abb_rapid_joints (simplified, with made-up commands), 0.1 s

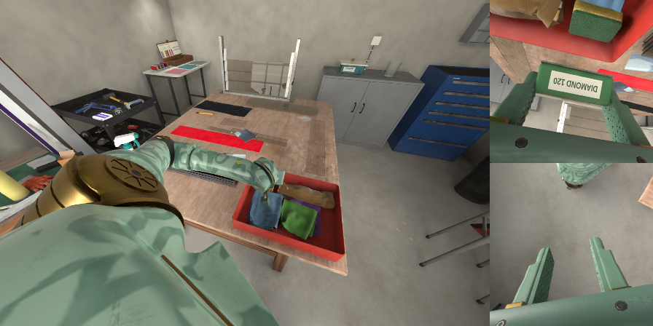R joints 107 36 -95 85 162 -132 -58, 460 -201 365, -31 0 -95, 35 93 -12, 41. L joints 40 61 -59 127 47 -107 -55, 463 345 196, 63 36 -68, -50 86 -1, 68. Torso joints 391. Base. Head 50 42. Camera 102 64 655, 48 57 -67, 77 -64 0
T_ROB_R: MoveAbsJ [106.7,35.5,-95.2,85.0,161.9,-132.0,-58.4], v10, fine, tool0;
T_ROB_R: g_MoveTo 41.2;
T_ROB_L: MoveAbsJ [39.8,61.3,-59.1,126.9,46.7,-107.0,-55.2], v10, fine, tool0;
T_ROB_L: g_MoveTo 67.7;
Set_torso [391.0];
Set_base [0.0,0.0,0.0];
Set_head [50.0,42.0];

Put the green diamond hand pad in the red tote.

T_ROB_L: MoveAbsJ [36.9,59.4,-61.7,123.2,39.4,-102.8,-54.8], v200, fine, tool0;
T_ROB_L: g_MoveTo 63.8;
Set_base [0.1,-0.2,0.0];
